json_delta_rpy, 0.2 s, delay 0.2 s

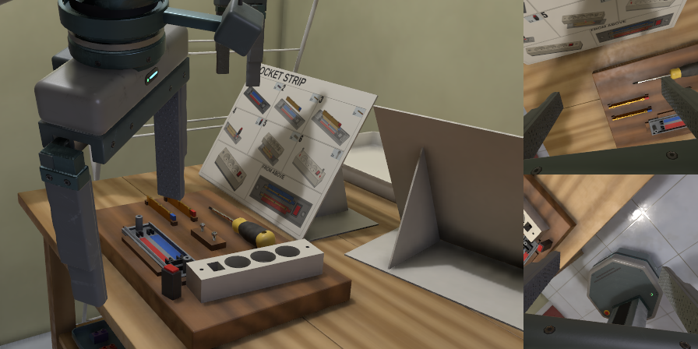R 391 -500 252, 12 28 -95, -68 -67 -28, 128. L 736 58 285, 0 0 -100, 0 -100 0, 128. Base. Camera 276 -952 463, 44 84 -32, 89 -45 5

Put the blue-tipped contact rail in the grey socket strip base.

{"right": {"position": {"x": 4.3, "y": 10.3, "z": -16.5}, "rotation": {"roll": 3.3, "pitch": 1.6, "yaw": -2.7}}}
